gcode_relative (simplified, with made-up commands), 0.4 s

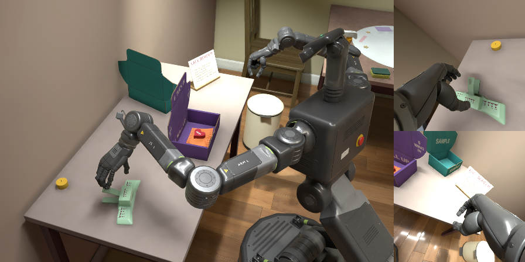R 521 -203 945, -6 16 -99, 93 37 0, 6, tips 15 31 124, 16 62 125, 6 43 74, -10 40 66, -22 39 60. L 435 644 925, -1 0 -100, -12 -99 0, 71, tips 15 -3 124, 21 -90 125, 4 -90 125, -12 -90 121, -27 -92 108. Base. Camera -380 1065 1861, 55 -54 -64, -69 -72 2

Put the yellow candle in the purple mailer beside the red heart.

T1 G91 G1 X1.3 Y0.1 Z-0.7 A-0.1 B0.1 C0.0 S6.7
T2 G91 G1 X1.3 Y0.1 Z-0.6 A-0.1 B0.1 C0.0 S71.1
M100 (base) 53.0 72.1 -7.8
